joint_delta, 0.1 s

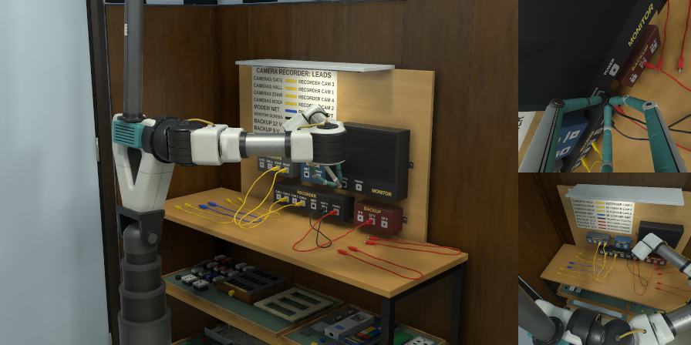R joints 97 60 -88 113 -124 68 59, 660 -229 173, 70 0 -72, -72 0 -70, 14, tips 0 -13 199, 11 11 199, -4 10 197. Torso joints 303. Base. Camera -1024 -1635 717, 66 71 -23, 73 -68 -1

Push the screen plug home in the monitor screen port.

R498494502483493487493487t500501500i483486492m508486496 B500500500
